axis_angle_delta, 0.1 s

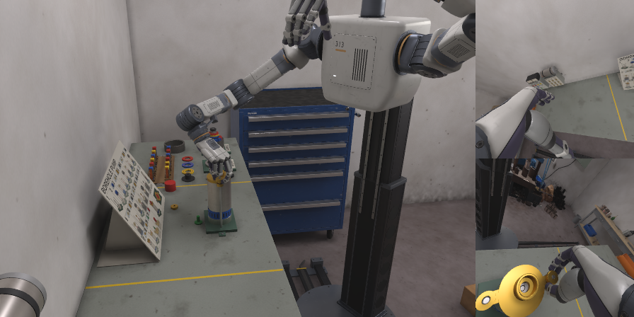R 487 -217 1006, 0 0 -100, -30 95 0, 23, tips 15 28 125, 24 66 126, 7 67 125, -10 40 66, -22 39 60. L 531 191 1496, 0 0 -100, -100 0 0, 96, tips 15 12 123, 21 -106 124, 4 -106 125, -13 -107 122, -28 -104 102. Base. Camera 1175 795 1589, -56 -74 -39, -80 61 -1

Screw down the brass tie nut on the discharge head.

right position: 0.0 0.0 0.1; rotation: 0.00 0.00 1.00 6.5; gripper: 0.7; thumb: 0.0 0.1 0.0; index: 0.0 -0.2 0.0; middle: -0.1 0.0 0.0; ring: 0.0 0.0 -0.1; little: 0.0 0.0 0.0
left position: -0.1 0.0 0.0; rotation: -0.88 -0.47 0.05 0.1
base: 0.0 0.0 0.0
